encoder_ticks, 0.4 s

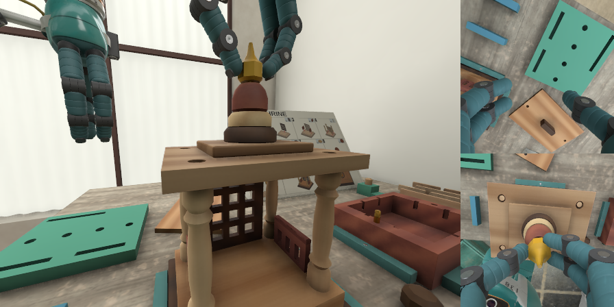R joints 152 57 -100 113 130 -79 147, 370 -56 268, 0 0 -100, 35 -94 0, 15, tips 0 -17 145, 12 14 146, -12 17 146. L joints 112 65 -67 110 -74 98 107, 448 148 203, 0 0 -100, 82 58 0, 55, tips 0 36 145, 12 -35 147, -12 -35 147. Torso joints 426. Base. Camera 194 -13 200, 98 -14 -14, -14 -99 0
3781,2700,914,3334,3527,1154,3722,15,0,-17,145,12,14,146,-12,17,146,3323,2791,1288,3298,1203,3158,3263,55,0,36,145,12,-35,147,-12,-35,147,426,0,0,2048

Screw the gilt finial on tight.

3739,2704,968,3334,3503,1124,3522,24,0,-21,145,12,19,146,-12,22,147,3323,2791,1288,3297,1203,3158,3262,55,0,37,145,12,-36,147,-12,-36,147,426,0,0,2048
